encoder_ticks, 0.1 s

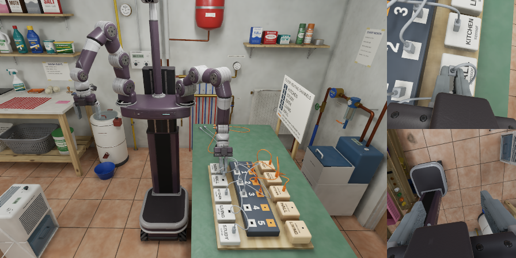R joints 31 1 8 131 0 40 -31, 286 -324 318, 0 0 -100, 0 -100 0, 94. L joints 38 51 19 109 -39 -36 1, 453 395 91, 60 1 -80, 1 -100 -1, 12. Torso joints 893. Base. Camera 1333 228 823, -88 1 -48, 0 100 1
2402,2060,2137,3540,2048,2502,1694,94,2483,2627,2260,3283,1608,1641,2061,12,893,0,0,2048

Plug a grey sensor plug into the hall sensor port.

2402,2060,2137,3540,2048,2502,1694,94,2487,2638,2263,3275,1605,1632,2060,0,893,0,0,2048
